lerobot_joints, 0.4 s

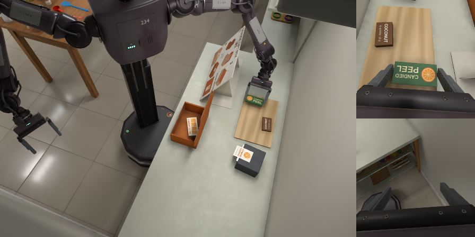R joints 34 131 -86 118 0 26 -100, 302 -517 1065, 57 22 -79, 30 -95 -5, 110. L joints 41 81 -98 64 -6 44 -132, 383 551 854, 42 -45 -79, -74 -68 0, 99. Torso joints 854. Base. Camera 949 -186 1996, -47 21 -86, 42 91 -1
{"right_j1.pos": 33.7, "right_j2.pos": 130.9, "right_j3.pos": -86.0, "right_j4.pos": 118.0, "right_j5.pos": -0.3, "right_j6.pos": 25.7, "right_j7.pos": -100.1, "right_grip.pos": 100, "left_j1.pos": 41.1, "left_j2.pos": 81.2, "left_j3.pos": -97.5, "left_j4.pos": 63.9, "left_j5.pos": -6.4, "left_j6.pos": 44.3, "left_j7.pos": -131.6, "left_grip.pos": 90, "t1.pos": 854.1, "forward.pos": 0.0, "left.pos": 0.0, "turn_left.pos": 0.0}

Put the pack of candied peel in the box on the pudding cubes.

{"right_j1.pos": 33.7, "right_j2.pos": 130.9, "right_j3.pos": -86.0, "right_j4.pos": 118.0, "right_j5.pos": -0.4, "right_j6.pos": 25.7, "right_j7.pos": -100.1, "right_grip.pos": 100, "left_j1.pos": 47.6, "left_j2.pos": 91.7, "left_j3.pos": -91.6, "left_j4.pos": 82.2, "left_j5.pos": -15.6, "left_j6.pos": 37.1, "left_j7.pos": -128.7, "left_grip.pos": 85, "t1.pos": 854.3, "forward.pos": -0.1, "left.pos": 0.0, "turn_left.pos": 0.0}
